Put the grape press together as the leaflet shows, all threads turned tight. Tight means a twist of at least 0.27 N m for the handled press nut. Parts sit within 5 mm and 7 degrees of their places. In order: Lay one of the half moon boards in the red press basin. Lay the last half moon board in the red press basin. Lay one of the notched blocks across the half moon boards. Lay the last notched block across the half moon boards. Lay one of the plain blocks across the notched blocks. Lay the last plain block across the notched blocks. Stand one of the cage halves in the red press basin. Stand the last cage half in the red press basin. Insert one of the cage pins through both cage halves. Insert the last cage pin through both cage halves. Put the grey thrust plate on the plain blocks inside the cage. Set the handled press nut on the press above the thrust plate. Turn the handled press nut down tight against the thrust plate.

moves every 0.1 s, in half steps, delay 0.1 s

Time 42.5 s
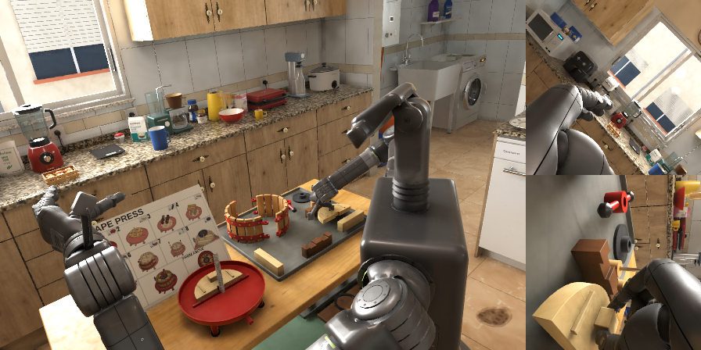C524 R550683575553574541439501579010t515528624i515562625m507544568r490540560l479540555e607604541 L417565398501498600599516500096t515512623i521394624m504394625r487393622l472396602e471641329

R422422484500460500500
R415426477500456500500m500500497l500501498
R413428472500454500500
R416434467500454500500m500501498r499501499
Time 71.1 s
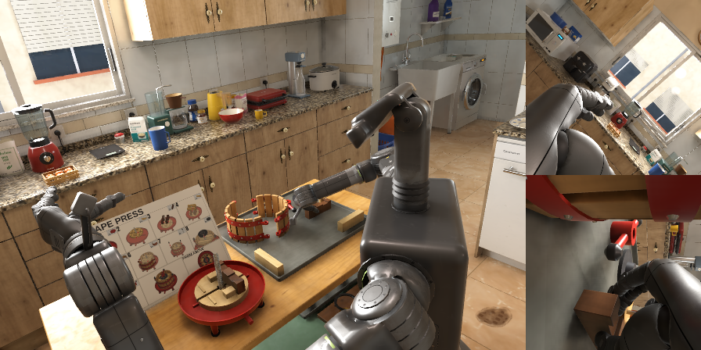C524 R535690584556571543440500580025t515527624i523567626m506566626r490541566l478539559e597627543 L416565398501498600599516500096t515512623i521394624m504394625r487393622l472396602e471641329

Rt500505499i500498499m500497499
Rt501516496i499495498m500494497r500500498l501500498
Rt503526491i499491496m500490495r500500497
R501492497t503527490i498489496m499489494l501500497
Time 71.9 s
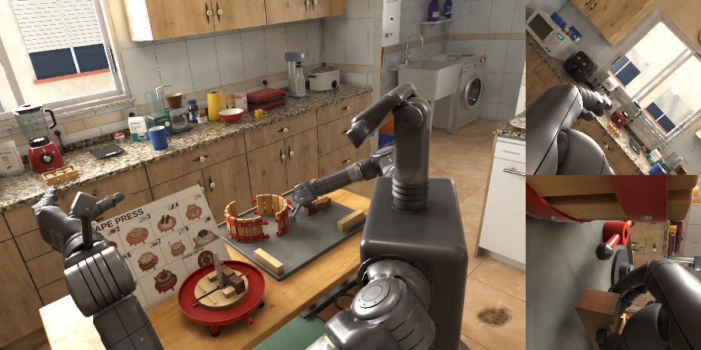C524 R535685583556571543439500580020t516530624i524565625m506565626r490540561l479540555e598626543 L416565398501498600599516500096t515512623i521394624m504394625r487393622l472396602e471641329

R472426453500484500500
R462422437502478499500t502525491r500501497l500501498
R457424428502476499500
R453430421500474500500
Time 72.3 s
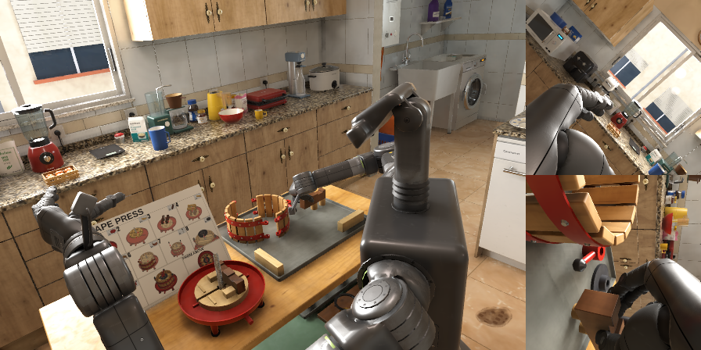C524 R530673576551571548432500573020t515529624i524564625m506564626r490541559l479541553e599622543 L417565398501498600599516500096t515512623i521394624m504394625r487393622l472396602e471641329

R449442416499472498500r499501498l500501498
R445454412499470498500
R441466408500470500500
R441472407500468500500e441528500
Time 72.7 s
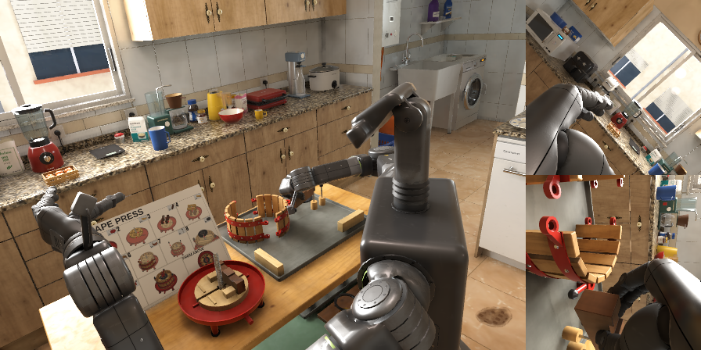C524 R517660557540571559417500556020t515529624i524564625m506564626r490542556l478542551e593625544 L416565398501498600599516500096t515512623i521394624m504394625r487393622l472396602e471641329

R440474405500466500500
R443474406500468500500
R443474408500468500500
R443472408500468500500
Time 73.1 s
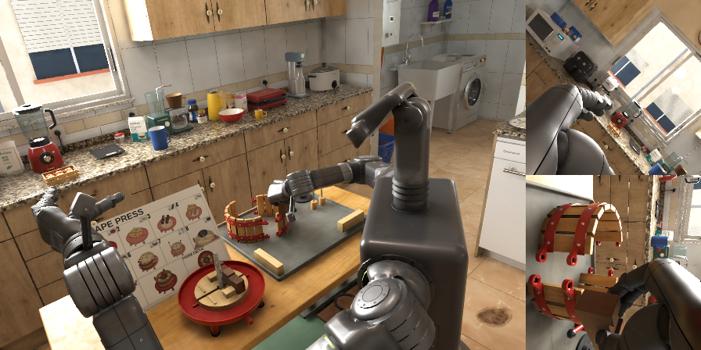C524 R505655537525571566406500535020t515529624i524564625m506564626r490542556l478542551e580631543 L416565398501498600599516500096t515512623i521394624m504394625r487393622l472396602e471641329

R443474408500468500500
R443474406500468500500
R443474406500466500500e415508476
R443474408500466500500e418500472
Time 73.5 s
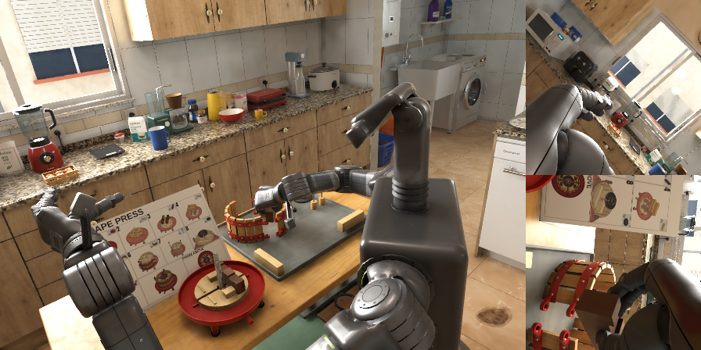C524 R492649518509570570401500513020t515529624i524564625m506564626r490542556l478542551e563637539 L416565398501498600599516500096t515512623i521394624m504394625r487393622l472396602e471641329

R443474408498468501500e418500468
R443474408498468501500e419500463
R444474410500468500500
R444474410500466500500
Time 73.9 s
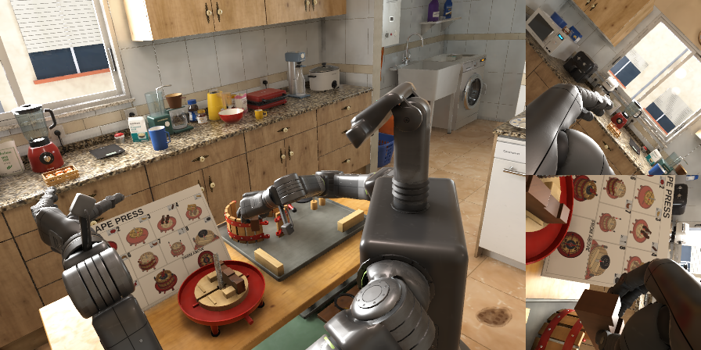C524 R479645499493571570401500489020t515529624i524564625m506564626r490542556l478542551e545637532 L416566398501498600599516500096t515512623i521394624m504394625r487393622l472396602e471641329

R444472410500466500500
R444472410498466501500
R444474410499468503500
R445476412501468502500
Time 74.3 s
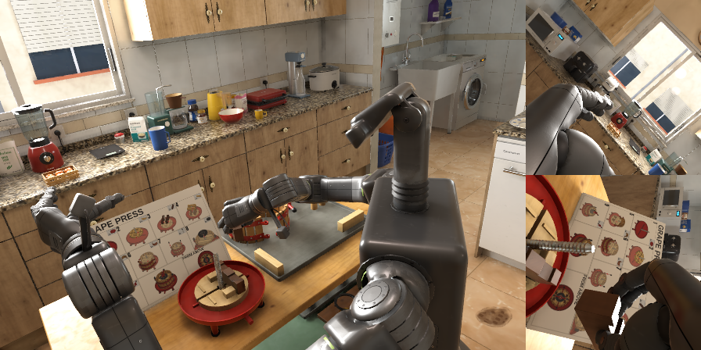C524 R467639480477571566406501466020t515529624i524564625m506564626r490542556l478542551e531635523 L416565398501498600599516500096t515512623i521394624m504394625r487393622l472396602e471641329

R444480410501466502500
R445500413498468501500e460492459
R451530422498470501500e475510466
R465564445500478500500
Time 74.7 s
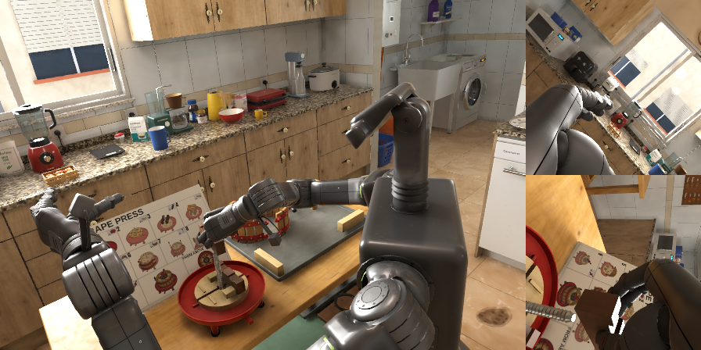C524 R454638461462571560416500446020t515529624i524564625m506564626r490542556l478542551e520633513 L416566398501498600599516500096t515512623i521394624m504394625r487393622l472396602e471641329

R484592472500488500500
R498600494
R503590503499498503500
R503566503
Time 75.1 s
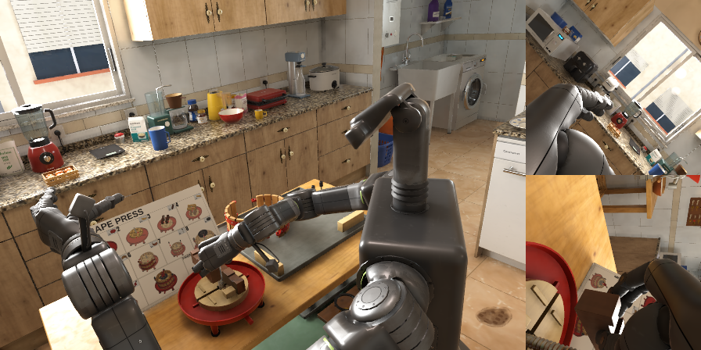C524 R450656456458571557420501440020t515529624i524564625m506564626r490542556l478542551e522642510 L416566398501498600599516500096t515512623i521394624m504394625r487393622l472396602e471641329

R503548501
R502528499
Rt501525491m500488495r500501500
hold
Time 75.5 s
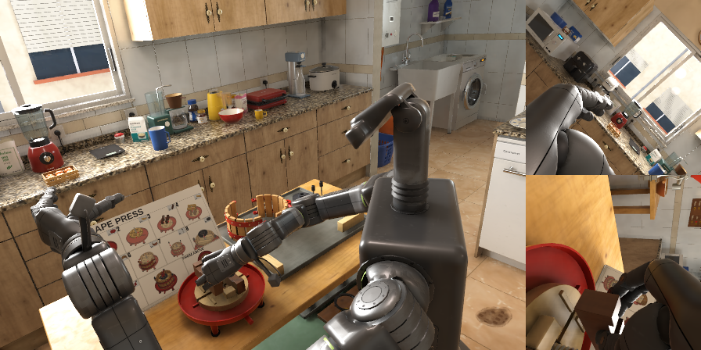C524 R450665456457571556421500439020t515529624i524564625m506564626r490542556l478542551e525648511 L416565398501498600599516500096t515512623i521394624m504394625r487393622l472396602e471641329

hold
hold
hold
R508506504501500502500
R511516507501498504500
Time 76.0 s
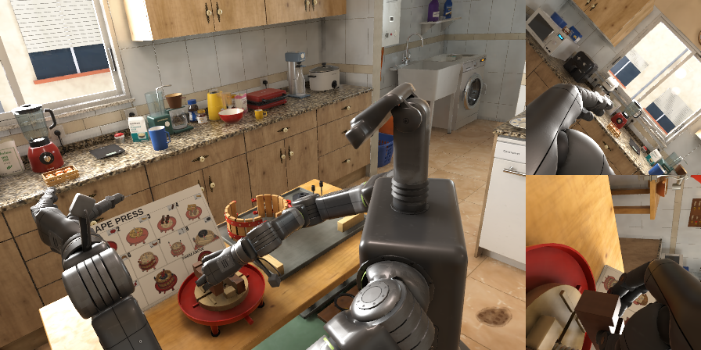C524 R450665456457571556420500439020t515529624i524564625m506564626r490543556l478542551e526648511 L416565398501498600599516500096t515512623i521394624m504394625r487393622l472396602e471641329

R511528507
R509530507
R507528502501500502500
R504522501
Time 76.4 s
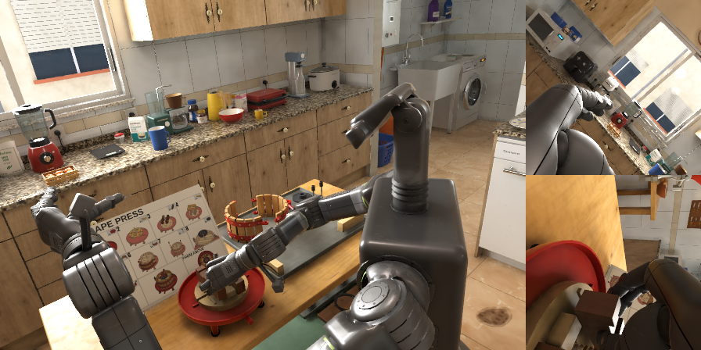C524 R452671457455570556421499439020t515529624i524564625m506564626r490543556l478542551e529651512 L416565398501498600599516500096t515512623i521394624m504394625r487393622l472396602e471641329

R503516501
R501508502
R503502501
hold
